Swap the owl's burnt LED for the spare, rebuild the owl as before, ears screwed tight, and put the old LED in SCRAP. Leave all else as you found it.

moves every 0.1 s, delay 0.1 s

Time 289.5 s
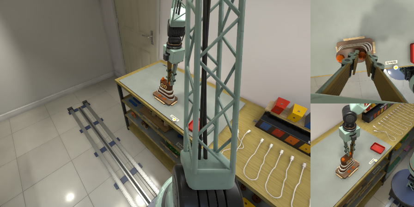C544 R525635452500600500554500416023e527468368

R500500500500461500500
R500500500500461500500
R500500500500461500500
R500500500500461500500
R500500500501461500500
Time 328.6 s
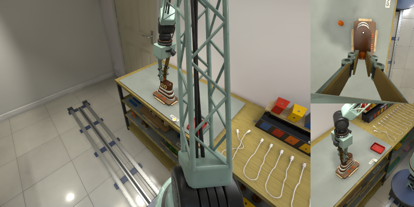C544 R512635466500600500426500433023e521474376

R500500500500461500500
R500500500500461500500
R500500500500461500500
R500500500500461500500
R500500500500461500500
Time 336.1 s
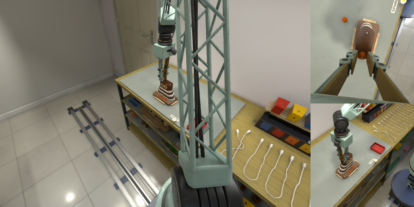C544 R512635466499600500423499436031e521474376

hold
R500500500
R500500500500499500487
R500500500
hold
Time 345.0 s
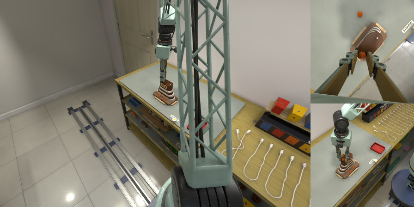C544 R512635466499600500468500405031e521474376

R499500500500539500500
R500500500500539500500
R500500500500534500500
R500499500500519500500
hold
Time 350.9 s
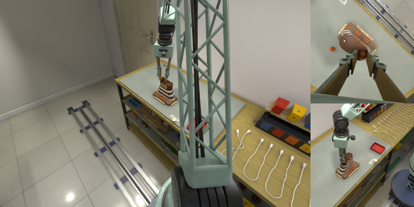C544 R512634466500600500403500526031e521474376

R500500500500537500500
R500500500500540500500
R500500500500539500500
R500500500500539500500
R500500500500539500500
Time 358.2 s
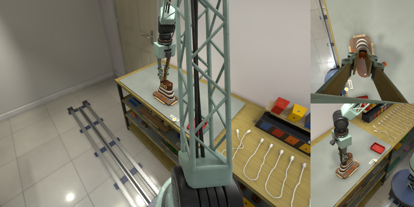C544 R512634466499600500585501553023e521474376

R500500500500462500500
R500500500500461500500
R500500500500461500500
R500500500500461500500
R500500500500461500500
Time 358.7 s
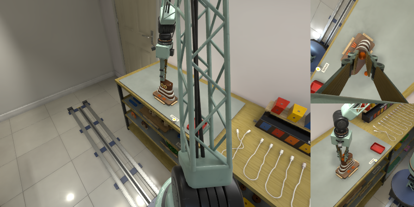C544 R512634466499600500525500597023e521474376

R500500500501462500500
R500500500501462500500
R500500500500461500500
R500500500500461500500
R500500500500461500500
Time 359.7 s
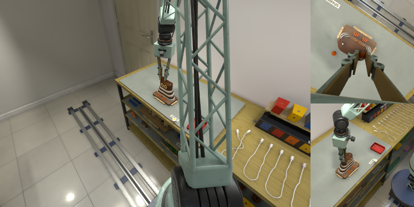C544 R512634466500600500406500534023e521474376

hold
R500499500
hold
hold
R500495500
R500491501
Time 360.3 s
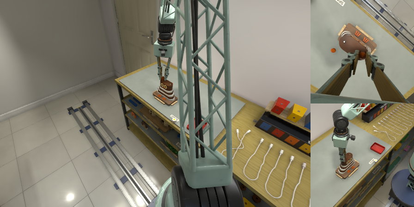C544 R512633466500600500404500529023e521473375

R502492505500502500500
R506496512500503500500
R511498523500505500500
R516499533500507500500
R519504541500508500500
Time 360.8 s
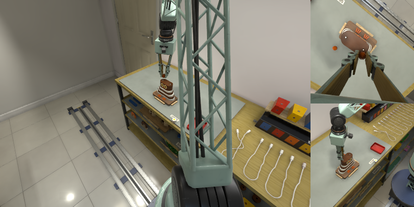C544 R514630471500600500406500533023e522475377

R520511544501510500500
R517525538502511500500
R513539528503512499500
R507549516503511499500
R503553507503510499500
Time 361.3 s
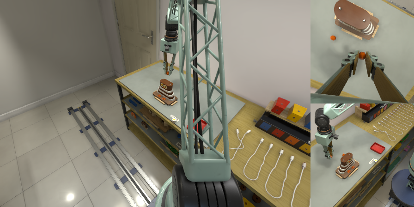C544 R523640491499600498414500551023e527491394

R501552502502509499500
R500548500502508500500
R499537499501507500500
R500528499501505500500
R500518499
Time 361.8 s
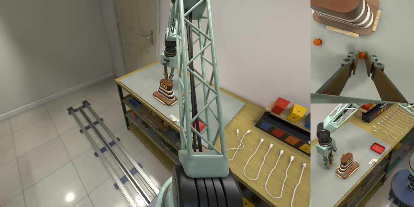C544 R524667493499600499424500565023e527505406

R500511499
hold
R500501500
hold
hold
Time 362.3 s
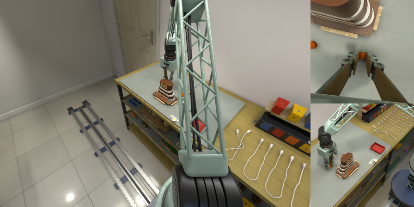C544 R524671493499600500425500566023e527506407

R500501500500500500514
hold
hold
hold
R500497500500502500500
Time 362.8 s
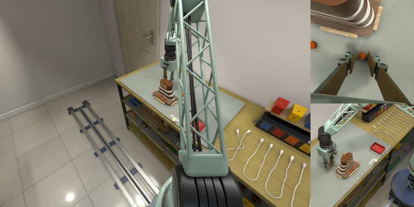C544 R524672493499600500425500566037e527506407

R500492500500505500500
R500483500500511500500
R500473501500518500500
R500462500500525500500
R500453499500532500500
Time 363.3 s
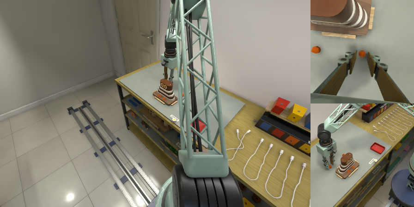C544 R524662493499600500441499581037e527500402

R499450496499536500500
R497453491499538500500
R494461483499538500500
R490468475499538500500
R487477468498538500538
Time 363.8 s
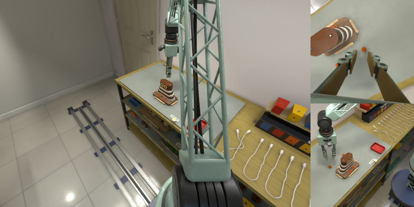C544 R523639489500600501500499600037e526487391

R485485461498538501500
R485491460498534501500
R487496463498528500500
R489500471498521500500
R492501481498513500500
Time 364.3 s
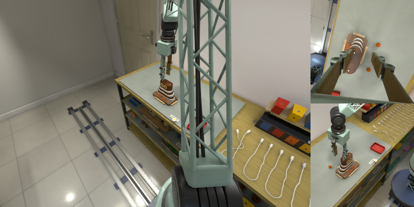C544 R516631469500600502562499578071e523474375

R497500490498507501500
R499501497
hold
hold
hold
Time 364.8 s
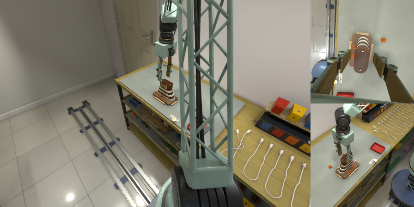C544 R514631464499600500572500569075e522472373

R500506500
R500514499
R501525500500500499500
R501534500
R500541500
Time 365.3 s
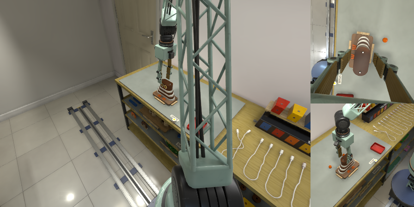C544 R514637464500600500572500569075e521474376

R499544500
R499542500
R500537500
R500527500
R500516499
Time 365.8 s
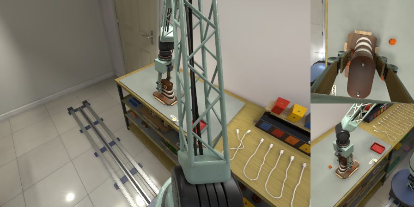C544 R514660464500600499572500569075e520485388

R500507499
hold
hold
R500499501500500500460
R500500501500500500460
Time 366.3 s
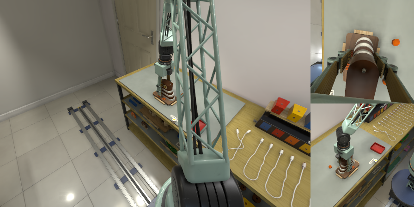C544 R514665463500600500572500569075e520487391

R500500500500500500460
hold
hold
hold
hold
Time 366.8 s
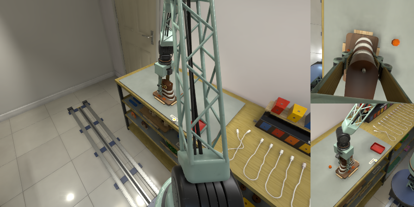C544 R514665463500600500572500569053e520487391

hold
R500496500
R500491500
R500482500
R500475500
R500469500
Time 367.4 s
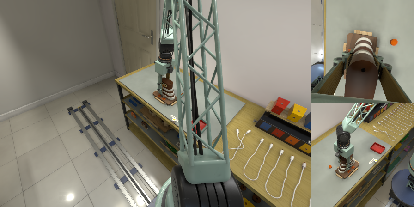C544 R514660463500600500572500569053e520485388

R500468500
R500468500
R500470500
R500470500
R500470500
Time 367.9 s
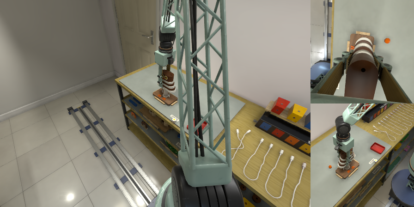C544 R514642463500600500572500569053e521476378

R500471500
R500474500
R501481500
R500488501
R500494500
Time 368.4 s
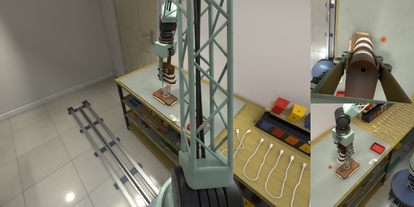C544 R514631464500600500572500569053e522471372

hold
hold
hold
R500498501
R497498503
R494499506
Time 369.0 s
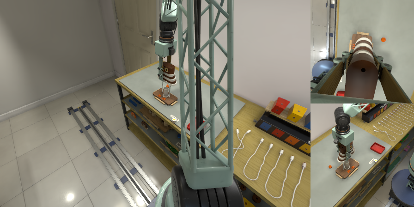C544 R514630464500600500572500569053e522471372

R488499512
R482498519
R475498527
R470499532
R467500535
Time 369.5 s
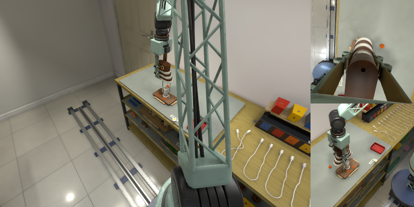C544 R506630472500600499572500569053e517476378

R466499536
R466500538
R466504537
R468512533
R472521529
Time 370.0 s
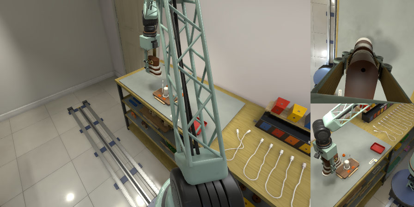C544 R487631492501600498572501569053e507490391

R479531523
R487539516
R493545507
R498546501
R501542499
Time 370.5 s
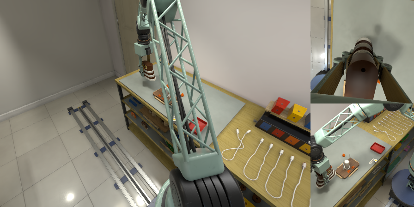C544 R476650503500600499572501569053e500507404

R501534499
R501525499
R501518499
R501510499
R500505500
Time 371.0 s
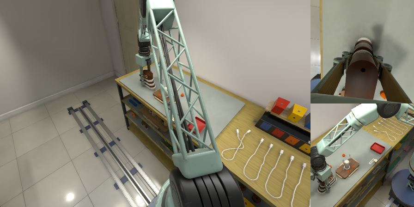C544 R476668502500600500572500569053e499515409

hold
R500500499
R500499499
hold
R500499500499500500522
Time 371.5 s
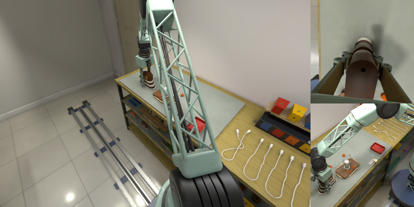C544 R476670502500600500572500569053e498516409

R500501500500500500500
R500501500500500500500
hold
hold
R500497500
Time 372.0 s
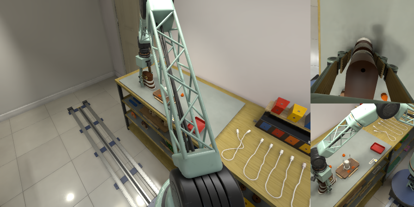C544 R476670502500600500572500569075e498516410

R500492500
R500482500
R500471500
R502460499
R504454496
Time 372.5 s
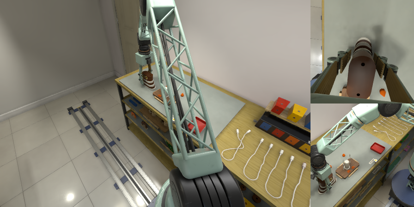C544 R476663502500600500572500569075e499512407

R509453490
R516457482499500500480
R525467474
R531479468
R535489464
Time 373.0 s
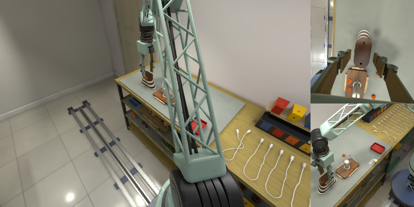C544 R484639495499600501572500569074e505494395

R536495461
R536500461
R536501462
R536503463
R535507463
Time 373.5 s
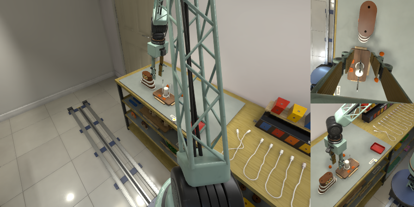C544 R503637475499600501572500569055e516479381

R530513467
R523519475
R515520484
R507517493
R502510498
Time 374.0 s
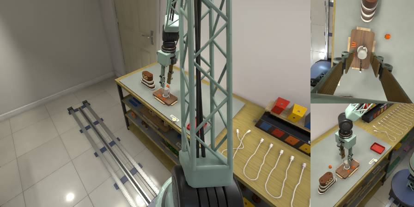C544 R518644459499600501572501569055e524474377

hold
hold
hold
R500501500
R499506500
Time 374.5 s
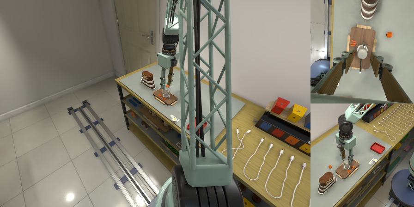C544 R518646459500600500572501569055e524476378

R499512501
R500521501
R500526500
R500524500
R500515499
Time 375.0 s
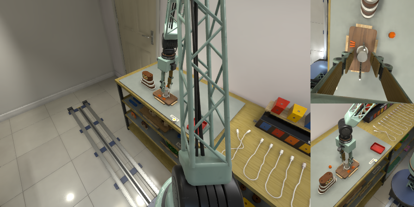C544 R518655459500600499572501569055e523480383

R500506500
hold
R500500500
R500500500500500500476
hold
hold
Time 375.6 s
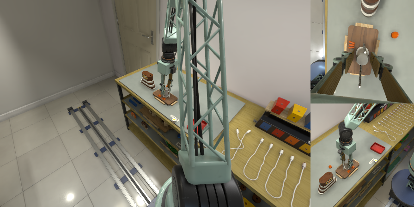C544 R518659459500600499572501569055e523482386

hold
hold
hold
hold
R500500500500500500494
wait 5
R500495500
R500490500
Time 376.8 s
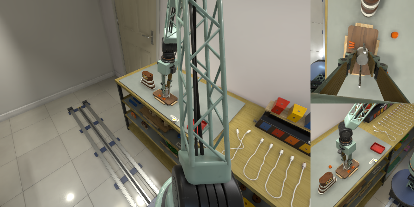C544 R518659459500600499572501569036e523482385

R500485500
R501485501
R505487505
R512491511
R522495520
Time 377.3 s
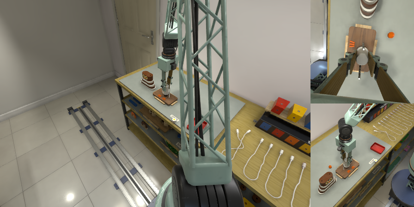C544 R519652460500600500572500569036e524479382

R530498528
R534503532
R535507532
R527513525
R516519515
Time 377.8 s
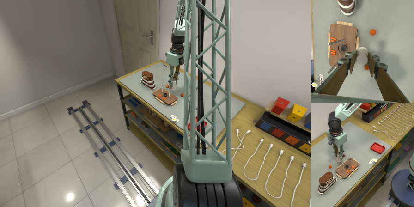C544 R536652476498600498572503569036e535489392

R507523507
R502522502
R499517500
R499511499
hold
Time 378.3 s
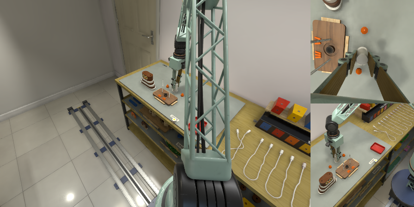C544 R539663479499600499572501569036e536494397

hold
hold
R500501500500500500519
hold
hold
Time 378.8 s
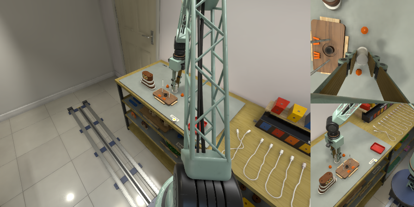C544 R539664479500600499572501569044e536494397

hold
R500497500
R500492500
R500483500
R500473500
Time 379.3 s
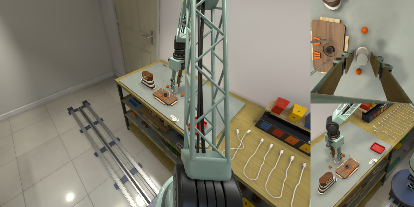C544 R539661479500600500572501569055e535492395

R499471499
R499477498
R494486494500500500480
R485494486
R475498478
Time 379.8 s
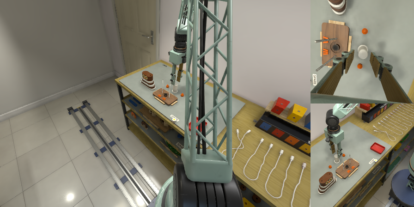C544 R538650478500600500572500569055e535486390

R468500471
R466500468
R469499470
R477502478
R486507488
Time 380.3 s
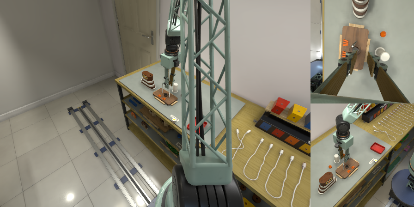C544 R522649462500600501572499569035e525478381

R494516494
R498524498
R500525500
R501519501
R500510500
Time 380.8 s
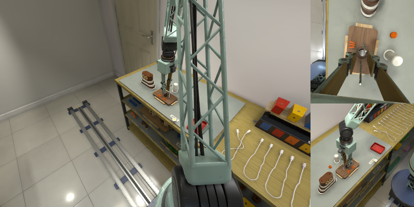C544 R518659459500600500572500569035e523482385

R500503500
hold
R500500500
hold
R500503500
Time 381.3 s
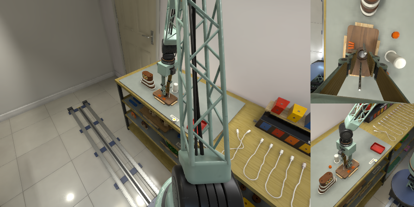C544 R518661459500600500572500569035e523483387

R500507500
R500511500
R501512500
R501509500
R500504500
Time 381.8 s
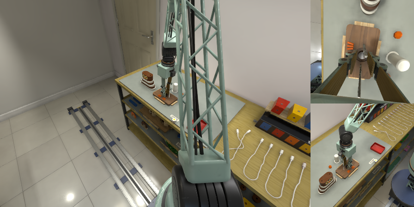C544 R519666459500600500572500569035e523486389

hold
hold
R500500500500500500485
hold
hold
hold
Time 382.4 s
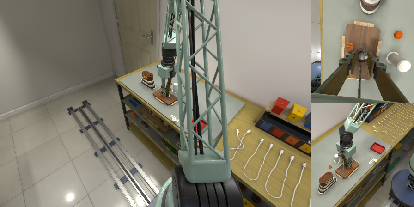C544 R518666459500600500572500569026e523486390

hold
R500500500500500500492
hold
hold
R500495500
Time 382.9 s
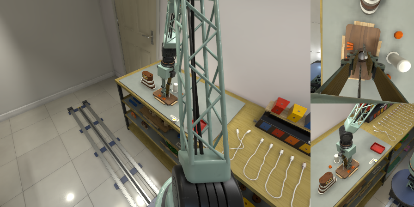C544 R518666459500600500572500569025e523486390

R500490500
R500485500
R499484499
R495486493
R489489487
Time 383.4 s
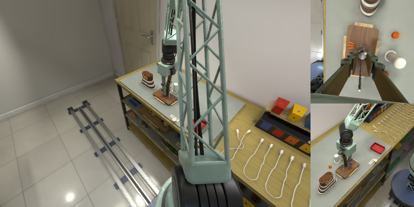C544 R518661459500600500572500569025e523483386

R481494477
R476497469
R481499466499500500500
R491499466
R509500467
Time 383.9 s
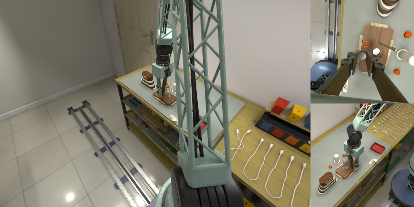C544 R509657444501600501572498569025e517474376

R524500466
R534500465
R538499464
R539500464
R539500464
